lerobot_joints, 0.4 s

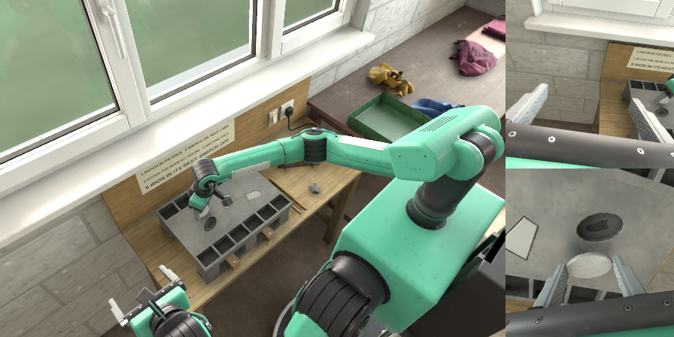R joints 72 -9 -81 65 -117 87 -132, 609 190 156, 13 6 -99, -40 92 1, 61. L joints -7 38 61 143 -113 91 0, 394 505 408, 90 0 -43, -3 -100 -7, 110. Torso joints 629. Base. Camera 27 542 1155, 46 -46 -76, -69 -72 3
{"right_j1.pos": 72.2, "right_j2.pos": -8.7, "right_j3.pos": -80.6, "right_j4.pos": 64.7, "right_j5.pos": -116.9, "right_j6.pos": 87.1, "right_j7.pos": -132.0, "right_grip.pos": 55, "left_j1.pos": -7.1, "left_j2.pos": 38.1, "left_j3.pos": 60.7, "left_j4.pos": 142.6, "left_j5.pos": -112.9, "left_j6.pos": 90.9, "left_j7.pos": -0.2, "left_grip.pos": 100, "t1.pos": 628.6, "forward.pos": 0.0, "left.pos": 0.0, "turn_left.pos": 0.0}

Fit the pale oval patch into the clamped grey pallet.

{"right_j1.pos": 70.7, "right_j2.pos": -7.5, "right_j3.pos": -82.3, "right_j4.pos": 71.5, "right_j5.pos": -117.8, "right_j6.pos": 87.9, "right_j7.pos": -126.4, "right_grip.pos": 51, "left_j1.pos": -7.2, "left_j2.pos": 38.1, "left_j3.pos": 60.7, "left_j4.pos": 142.6, "left_j5.pos": -112.9, "left_j6.pos": 90.9, "left_j7.pos": -0.2, "left_grip.pos": 100, "t1.pos": 628.6, "forward.pos": 0.1, "left.pos": 0.0, "turn_left.pos": 0.0}
